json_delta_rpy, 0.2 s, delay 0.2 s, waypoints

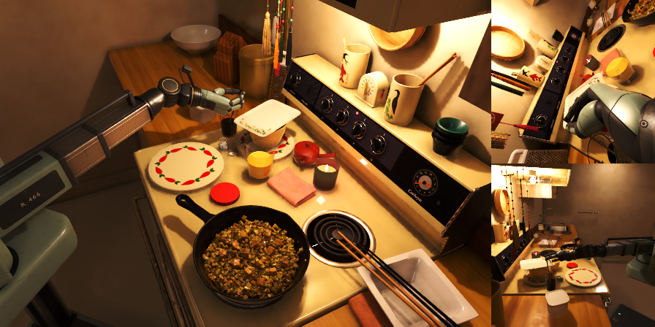R 403 747 1093, 36 92 -12, 86 -38 -34, 2, tips 15 38 124, 23 56 125, 7 56 125, -10 40 60. Camera 782 -243 1676, -26 72 -64, 94 34 0

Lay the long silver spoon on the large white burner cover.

{"arm": {"position": {"x": 0.0, "y": 0.0, "z": 80.0}, "rotation": {"roll": 0.1, "pitch": -0.1, "yaw": 0.0}, "grip": 0.00, "thumb": {"thumb_x": 0.9, "thumb_y": 9.2, "thumb_z": -3.4}, "index": {"index_x": -0.8, "index_y": -4.2, "index_z": -1.5}, "middle": {"middle_x": -0.4, "middle_y": -3.0, "middle_z": -1.4}, "ring": {"ring_x": 0.0, "ring_y": 1.4, "ring_z": -3.2}}}
